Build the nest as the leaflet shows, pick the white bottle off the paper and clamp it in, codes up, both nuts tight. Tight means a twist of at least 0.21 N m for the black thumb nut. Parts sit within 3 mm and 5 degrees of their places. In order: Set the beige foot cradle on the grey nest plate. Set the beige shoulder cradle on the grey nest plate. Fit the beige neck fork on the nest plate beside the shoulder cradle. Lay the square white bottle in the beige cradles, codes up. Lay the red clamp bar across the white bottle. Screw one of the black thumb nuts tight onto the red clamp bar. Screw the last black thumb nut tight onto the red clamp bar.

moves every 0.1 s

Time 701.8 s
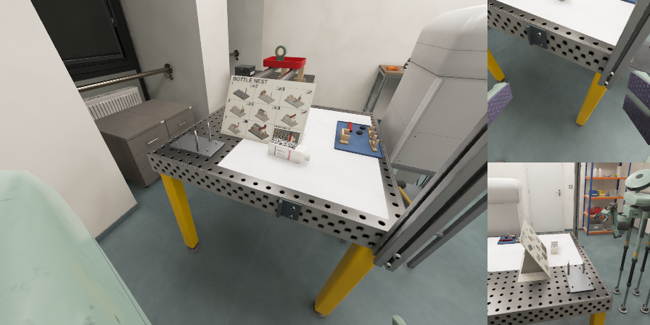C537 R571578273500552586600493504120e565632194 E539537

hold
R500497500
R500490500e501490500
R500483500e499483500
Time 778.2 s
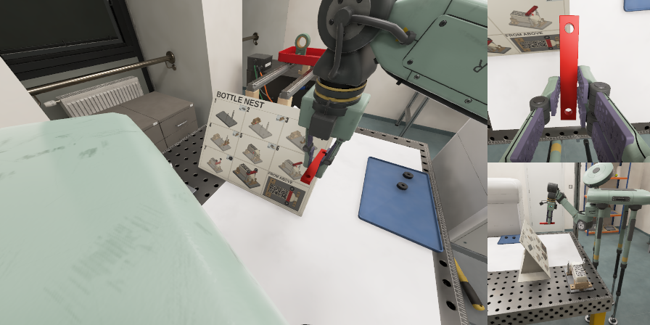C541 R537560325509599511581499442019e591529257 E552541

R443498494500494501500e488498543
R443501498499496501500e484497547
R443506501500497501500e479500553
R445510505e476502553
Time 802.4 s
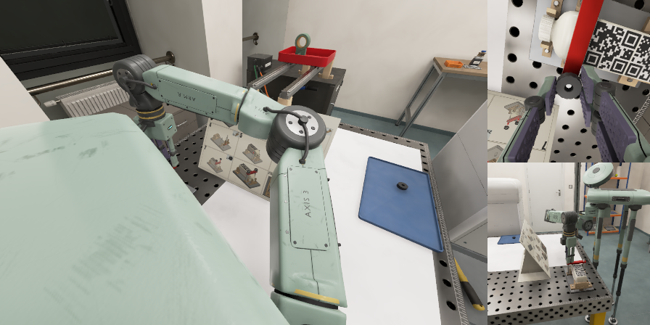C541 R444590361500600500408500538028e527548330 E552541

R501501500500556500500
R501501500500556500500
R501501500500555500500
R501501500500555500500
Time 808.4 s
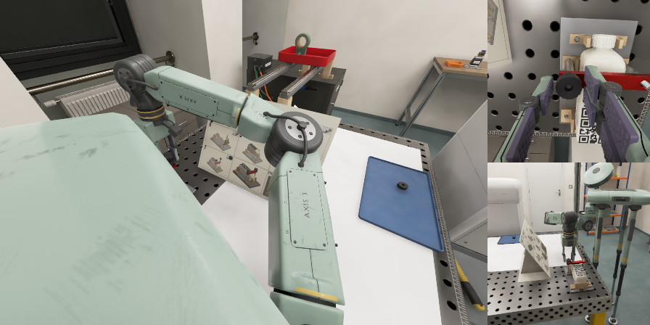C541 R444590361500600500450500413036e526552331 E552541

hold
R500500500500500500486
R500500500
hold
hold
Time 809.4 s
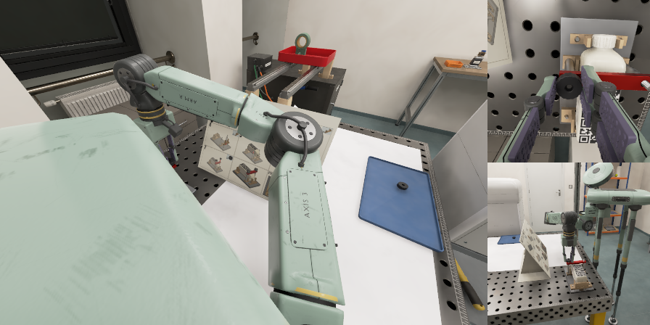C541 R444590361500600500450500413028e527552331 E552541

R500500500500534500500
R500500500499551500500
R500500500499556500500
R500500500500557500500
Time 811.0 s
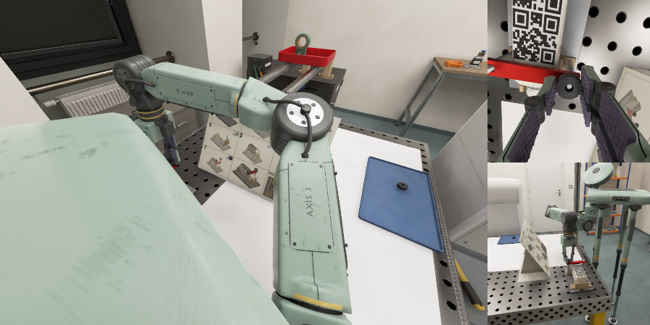C541 R444590361500600500547500588028e527542327 E552541

R502500500500558500500e500502501
R502500500500558500500e500503501
R501500500499557500500
R501500499499556500500e500501501
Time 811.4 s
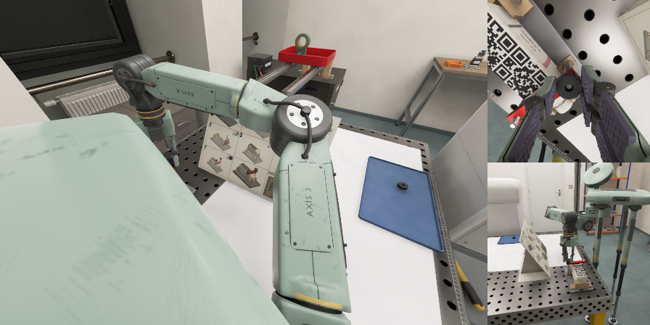C542 R444590361500600500597500524028e527542327 E552541

R501500499500557500500e501502501
R501500499499556500500
R501500499499556500500e501501500
R501500499500556500500
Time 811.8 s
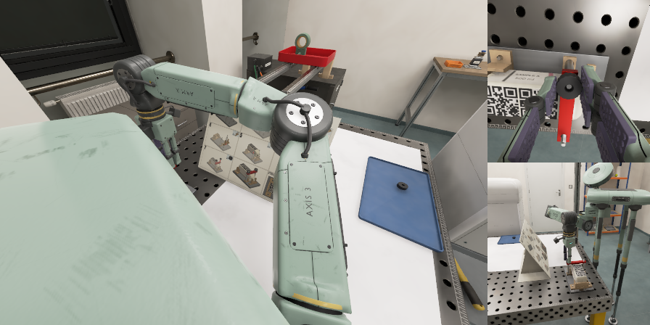C541 R444590362500600500584500446028e527542327 E552541

R501500499500558500500e501497498
R500500499500558500500e502502500
R500500499500556500500
R500500499500544501500
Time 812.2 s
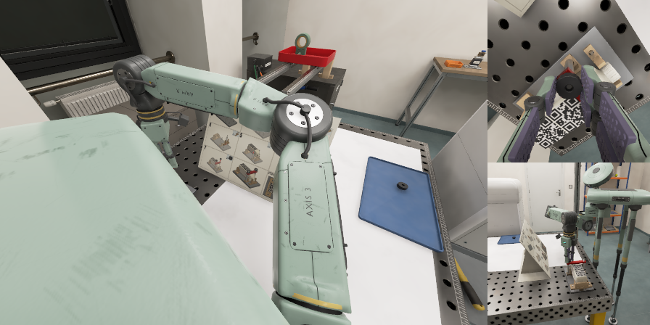C542 R444590361500600500516500401028e527541327 E552541

R500500499500523500500e501499499
R500500500500506500500
hold
hold
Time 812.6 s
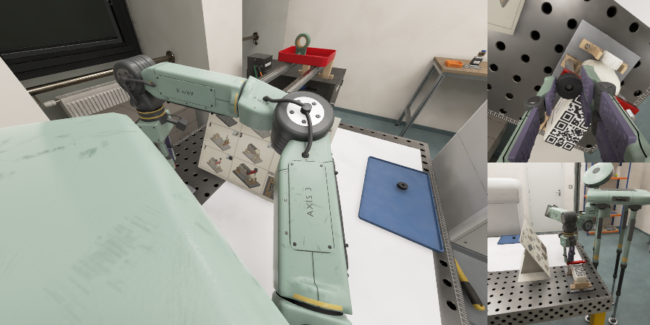C542 R444590361500600500495500400028e527541327 E552541

R500500500500499500510
R500500500500500500508
R500500500500500500500
hold
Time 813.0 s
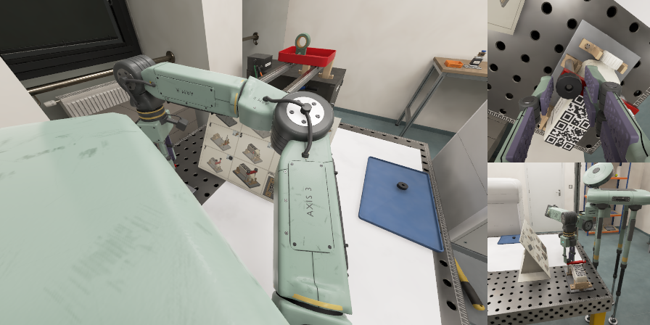C541 R444590361500600500496500400036e527541327 E552541

R500500500500487500500
R500500500500465500500
R500500500500449500500
R500500500500444500500
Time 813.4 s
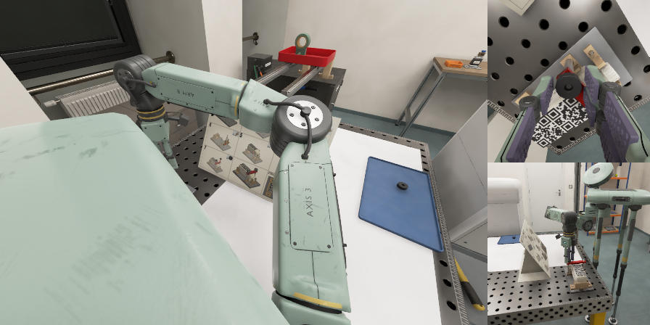C541 R444590361500600500538500407036e527543328 E552541

R500500500500443500500
R499500500500443500500
R500501500500443500500
R500501500500444500500
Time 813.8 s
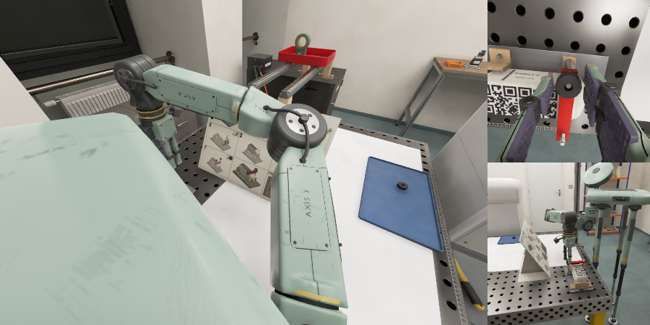C541 R444590361500600500593500464036e527548330 E552541

R500500499500443500500
R499500500501443500500e498512504
R500500500501442500500
R500500500500443500500e500499500
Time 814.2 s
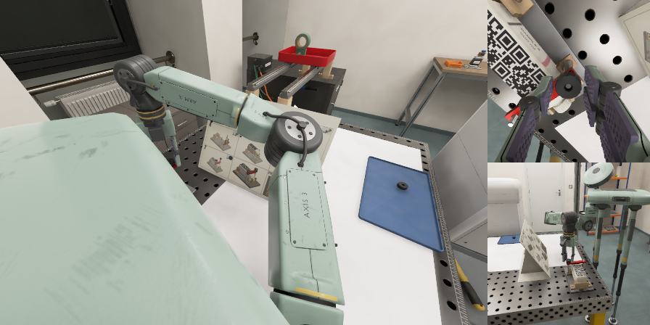C541 R444590361500600500593500536036e526552331 E552541

R500500500500443500500
R500500500500444500500
R500501500500442500500e499503501
R500500500500444500500e500494498
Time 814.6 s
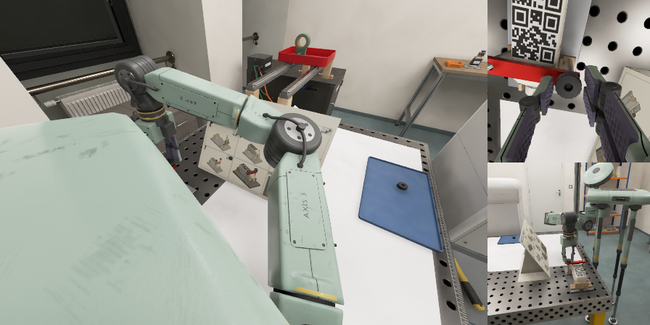C542 R444590361500600500526500596036e526553331 E552541

R500499500501444500500
R500500500501443500500
R500501500500443500500e500499500
R500500500500442499500
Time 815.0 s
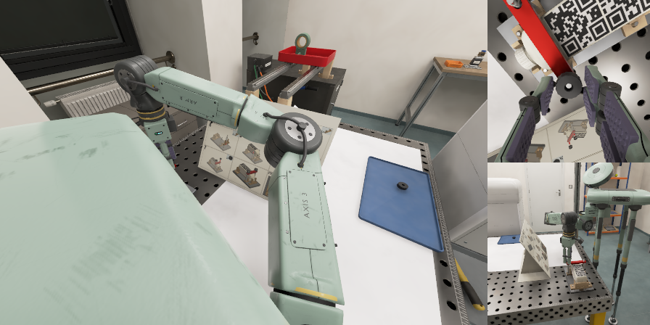C542 R444590361500600500446500584036e526552331 E552541

R500499500500444500500
R500500500500443500500e500504501
R500500500500443500500e500493498
R500499500500444500500
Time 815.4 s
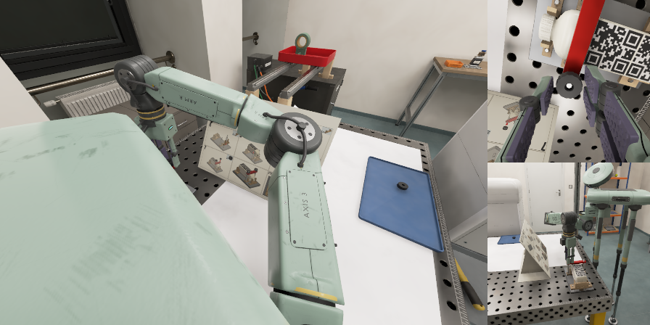C542 R444590361500600500402500518036e526552331 E552541

R500500500500444500500
R500501500500443500500
R500500500501443500500e501497499
R500500500501444500500e501493498
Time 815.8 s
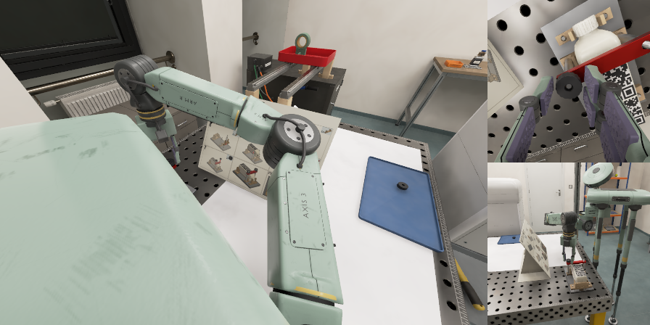C542 R444590361500600500420500440036e526553331 E552541

R501500500500455500500
R500500500500477500500
hold
hold
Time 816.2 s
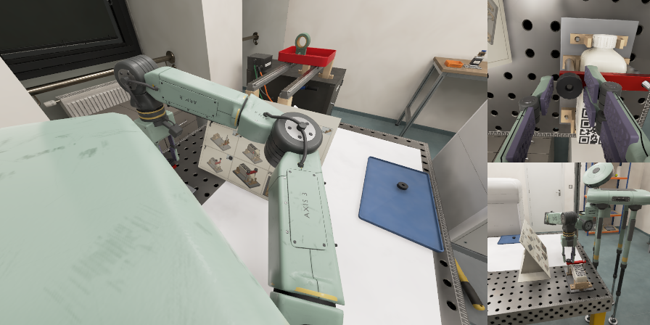C542 R444590361500600500451500413036e526552331 E552541

R500500500500500500500
hold
hold
R500500500500500500486
hold
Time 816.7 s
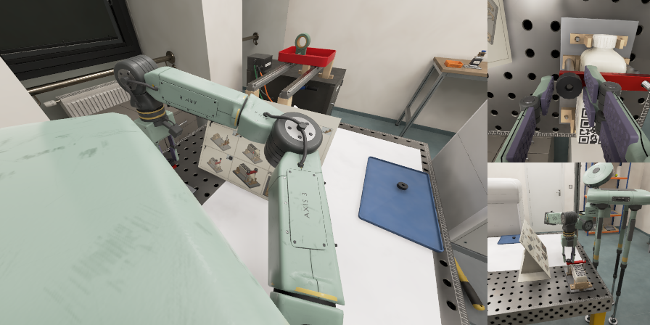C541 R444590361500600500451500413035e526552331 E552541

hold
hold
hold
hold
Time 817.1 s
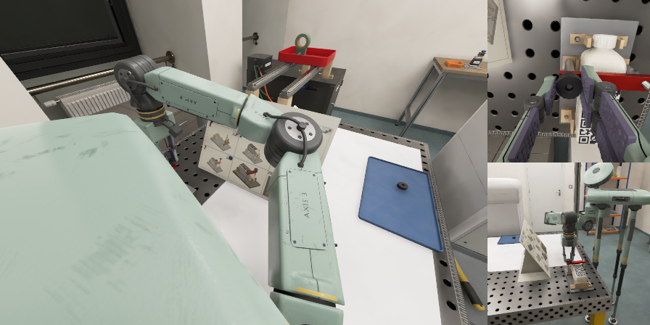C541 R444590361500600500451500413028e526552331 E552541

R500500500500500500490
hold
R500500500500513500500
R500500500500535500500
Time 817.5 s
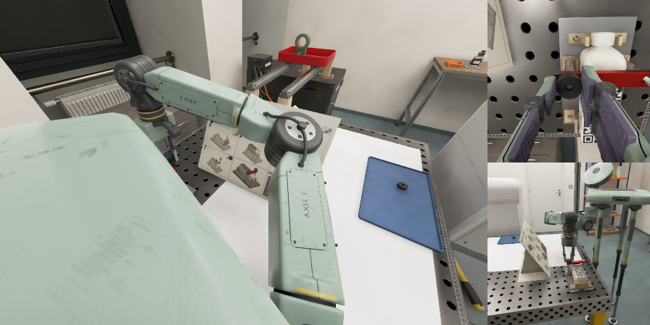C541 R444590361500600500439500420028e526552331 E552541

R500500500500551500500
R500500500500555500500
R500500500500557500500
R500500500500556500500
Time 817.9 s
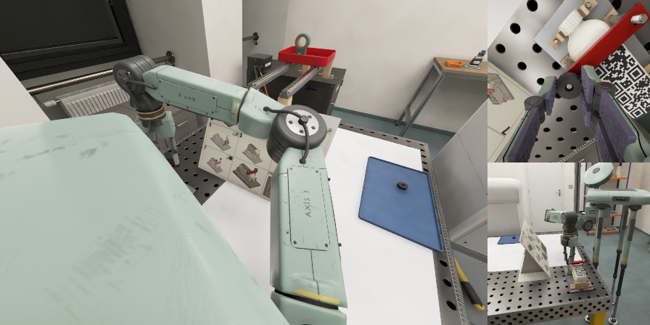C541 R444590361500600500401500488028e527548330 E552541

R500500500500557500500
R500500501500558500500
R500500501500556501500
R500500501500557501500
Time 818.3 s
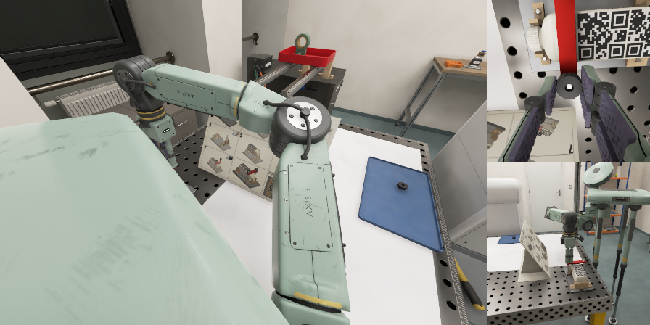C541 R444590361500600500424500565028e527543328 E552541

R500500501500556500500e500498499
R501500501500558500500
R501500501500556500500e501498499
R501500501500557500500e501501500
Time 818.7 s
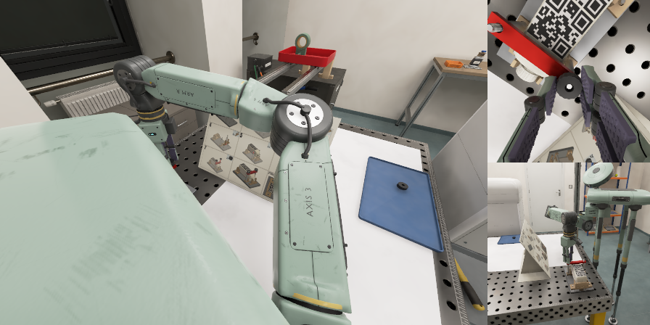C541 R444590361500600500498500600028e527542327 E552541

R501500501500557500500
R501500500500556500500e499503502
R501500500500558500500
R501500500500556500500e501500500
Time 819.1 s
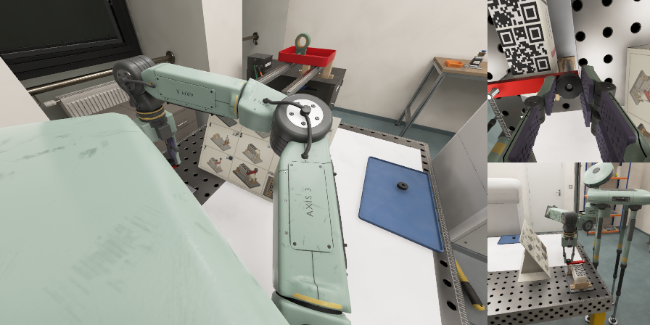C542 R444590361500600500572500569028e527542327 E552541

R501500500500557500500e501503501
R501500500500557500500
R501500500500557500500e501501500
R501500500499557500500e501501500
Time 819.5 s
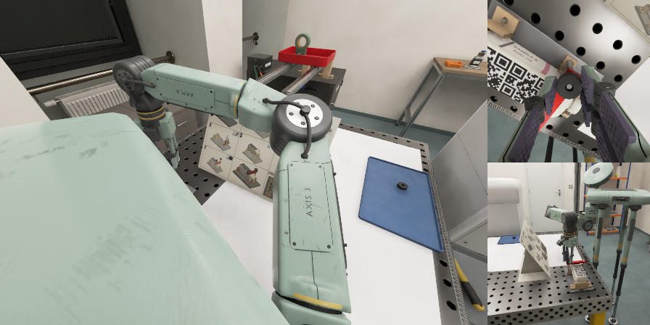C541 R444590361500600500600500494028e527542327 E552541

R501500500499558500500e501499499
R501500499500557500500e501502501
R501500499500556500500
R501500499500557500500e501496498
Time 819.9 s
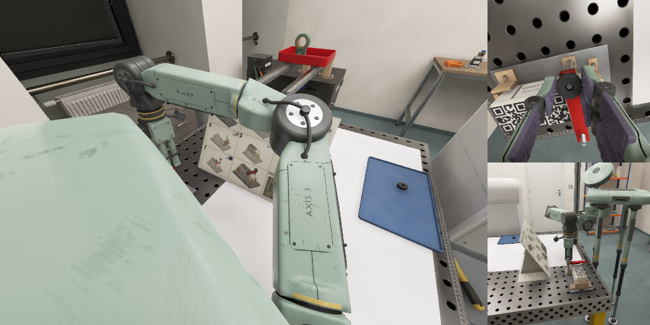C542 R444590361500600500563500422028e527542327 E552541

R501500499500558500500e501502500
R501500499500557500500
R500500499500544500500
R500500499500523500500
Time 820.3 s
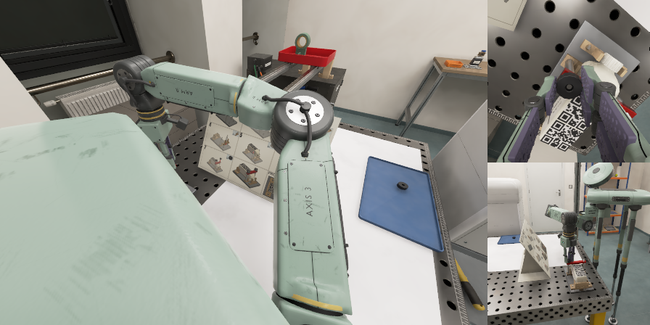C541 R444590362500600500498500400028e527540326 E552541

hold
hold
hold
R500500499500499500510
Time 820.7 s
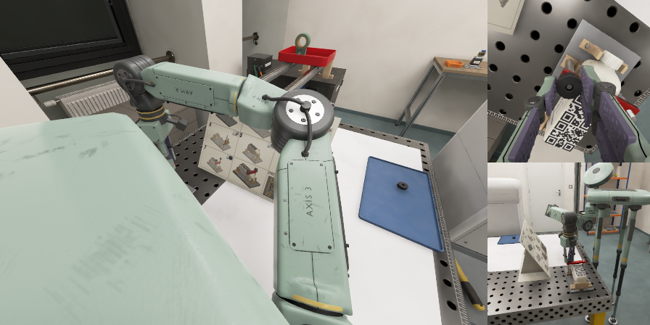C542 R444590361500600500495500400028e527540326 E552541

R500500499500499500508
R500500500
hold
R500500500500488500500
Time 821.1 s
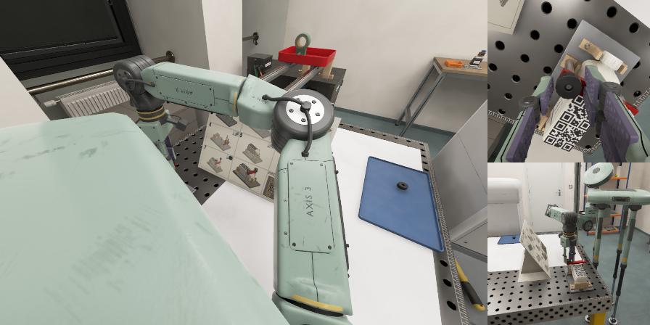C541 R444590361500600500498500400036e527540326 E552541

R500500500500466500500e502511505
R500500500500450500500
R500501500500444500500
R500500500500444500500
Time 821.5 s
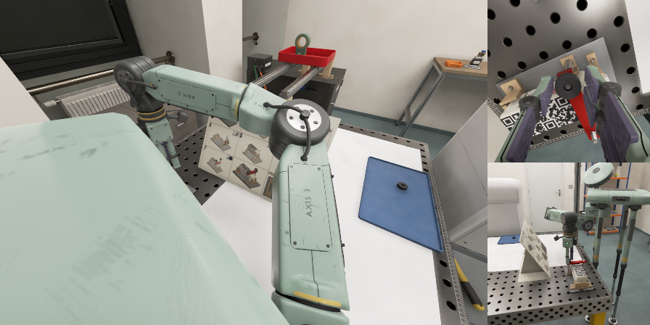C541 R444591361500600500565500424036e527545328 E552541

R500500500500444500500
R500500500500444500500
R500500500500443500500
R500500500500443500500
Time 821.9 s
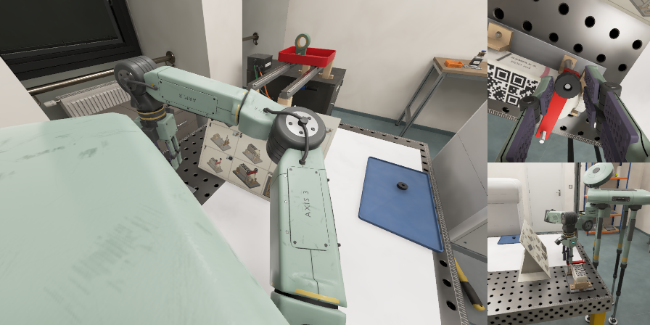C541 R445590361500600500600500495036e527549330 E552541

R500500500500442500500e498513504
R500501500500444500500
R499500500500444500500e501499499
R500500500501444500500
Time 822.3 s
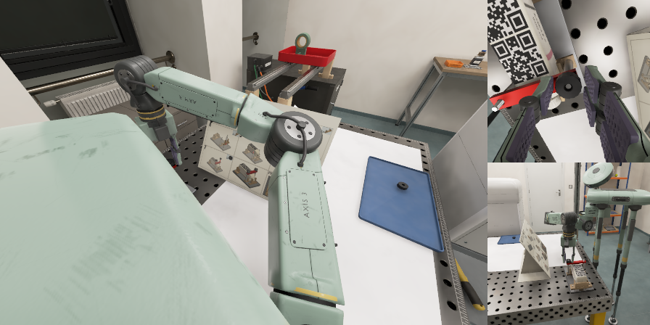C542 R444590361500600500571500571036e526552331 E552541

R500499500501443500500
R500501500500444500500e500502501
R500501500500444500500e500495499
R500500500500443500500
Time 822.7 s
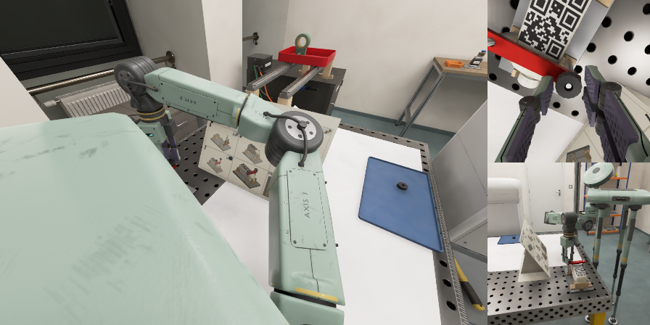C541 R444591361500600500496500600036e527552331 E552541

R500500500500444500500
R500500500500444500500e501498499
R500500500500443500500
R500499500500443500500
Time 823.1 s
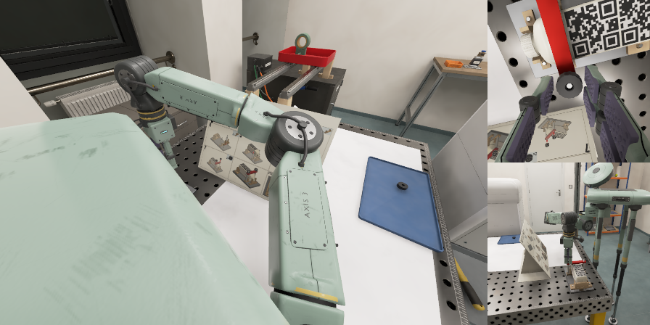C541 R444590361500600500431500573036e527552331 E552541

R500500500500442500500e500504501
R500500500501444500500e501493498
R500500500501443500500
R500500500500443499500
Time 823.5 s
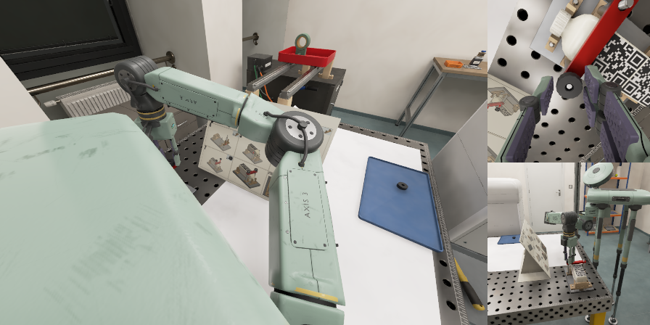C541 R444590361500600500401500488036e527552331 E552541

R500501500500442499500
R500500500500443500500
R500499500500443500500e501495498
R500500500500456500500
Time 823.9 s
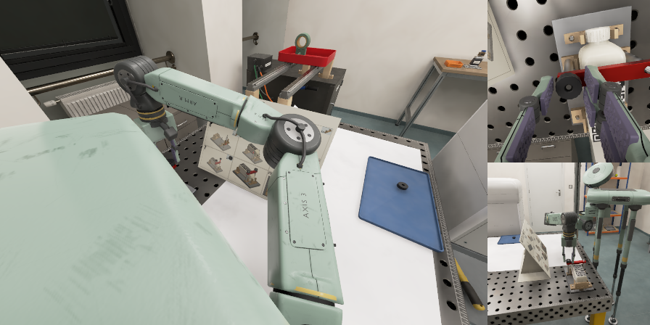C542 R444590361500600500434500425036e526553331 E552541

R500500500500478500500
R500500500500494500500
hold
hold
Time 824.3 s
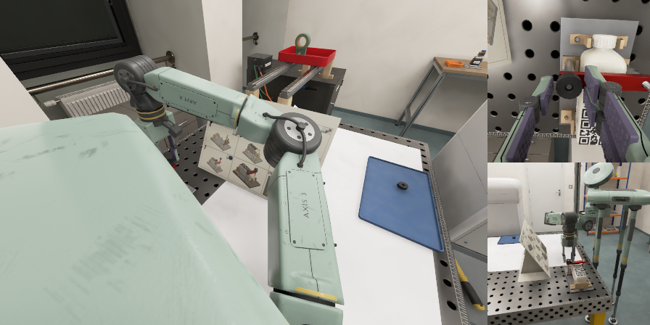C542 R444590361500600500450500413036e526553331 E552541

R500500500500501500486
hold
R500500500500500500500
hold
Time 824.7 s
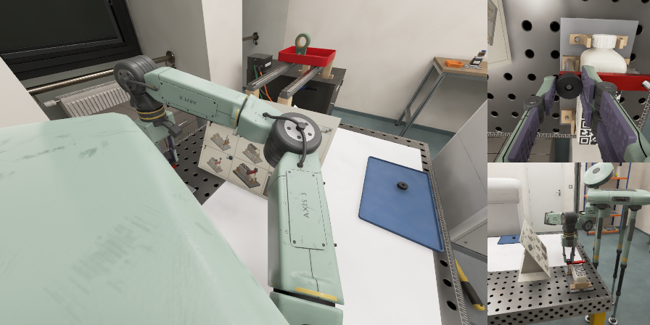C541 R444590361500600500450500413028e526553331 E552541

hold
hold
R500500500500500500490
hold
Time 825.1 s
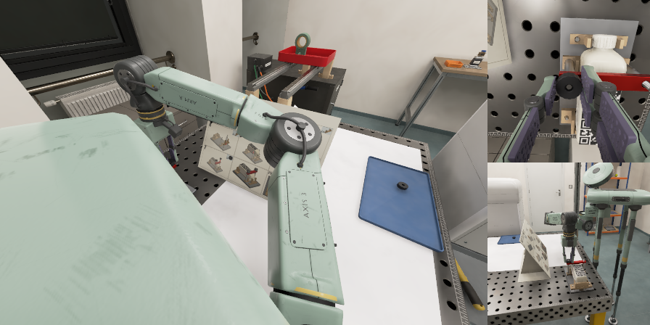C541 R444590361500600500450500413028e526553331 E552541

R500500500500513500500
R500500500500535500500
R500500500500551500500
R500500500500556500500
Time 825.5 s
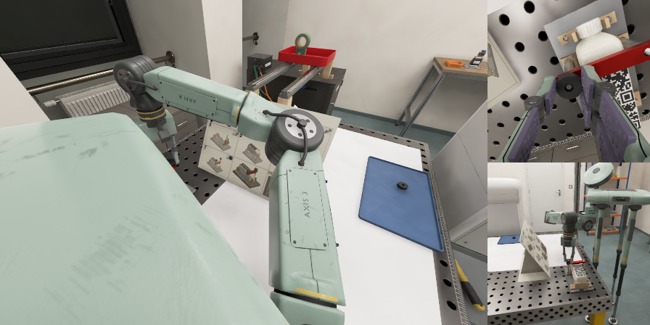C541 R444590361500600500413500451028e526551331 E552541

R500500500500556500500e502486495
R500500500500556500500
R500500501500556500500
R500500501500556500500
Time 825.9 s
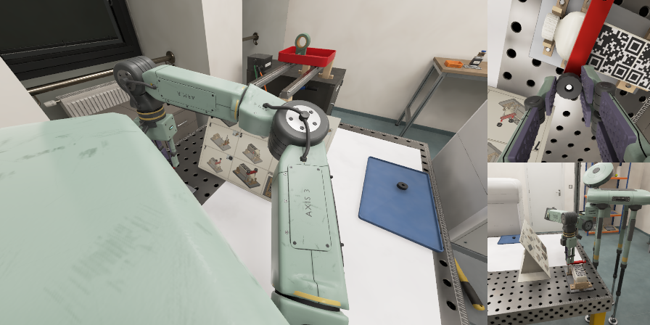C541 R444590361500600500402500520028e527545329 E552541

R500500501500557500500
R501500501500558500500e501491496
R501500501500558500500e501499499
R501500501500556500500
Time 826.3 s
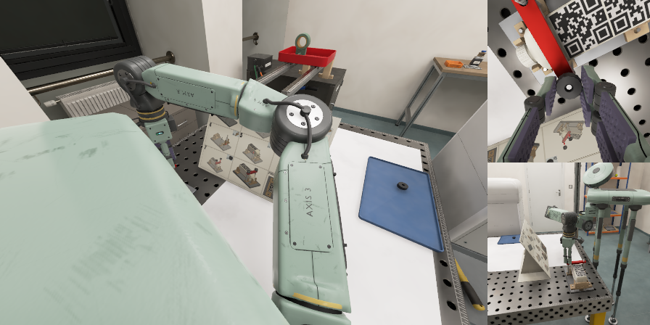C541 R444590361500600500459500591028e527542327 E552541

R501500501500556500500e501502501
R501500500500556500500e501502501
R501500500500556500500
R501500500500557500500e500501501
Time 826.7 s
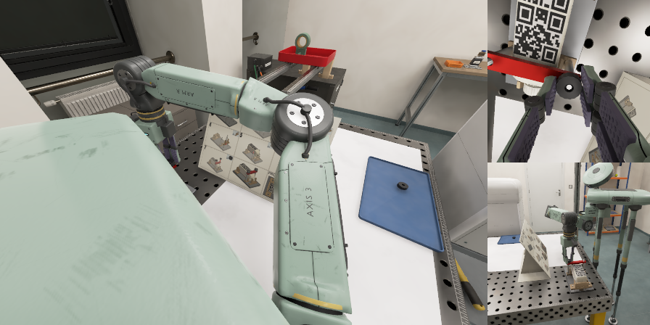C541 R444590361500600500538500593028e527541327 E552541

R501500500500557500500
R501500500500558500500e500500500
R501500500499557500500e500503501
R501500500499556500500
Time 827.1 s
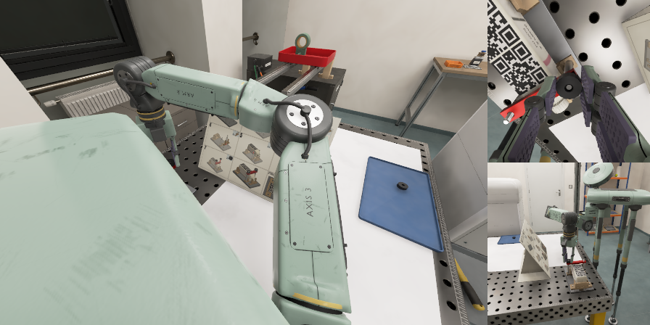C541 R444591361500600500590500544028e527542327 E552541

R501500500499557500500e500502501
R501500499500558500500e501503501
R501500499500557500500
R501500499500557500500e501501500
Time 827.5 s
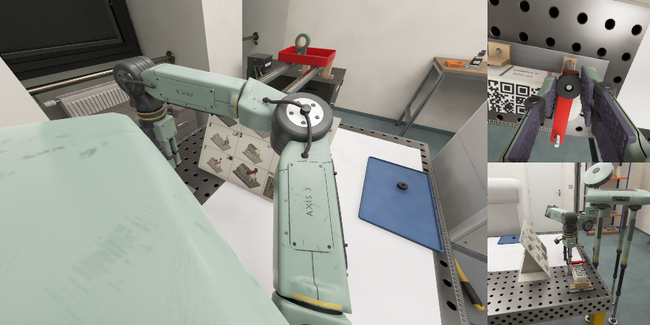C542 R444591361500600500593500463028e527541327 E552541

R501500499500557500500
R501500499499556501500e500501501
R500500499500558501500e501503501
R500500499500557500500
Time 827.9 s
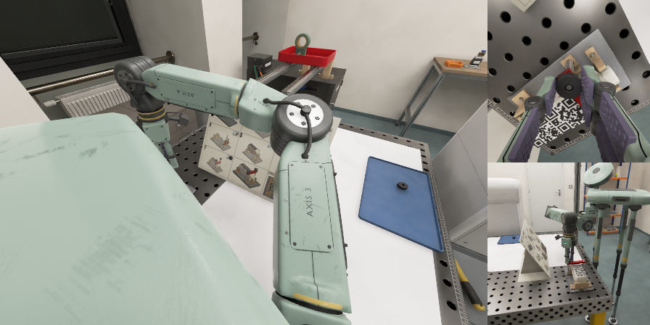C542 R444590361500600500526500403028e527542327 E552541

R500500499500543500500
R500500500500523500500
hold
R500500500500501500500
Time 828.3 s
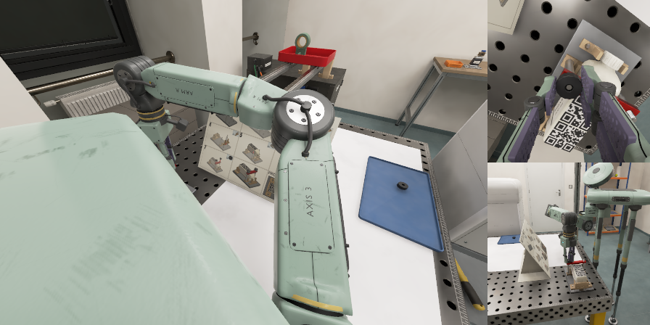C541 R444590361500600500496500400028e527540326 E552541

hold
hold
R500500500500500500510
R500500500500500500508
hold
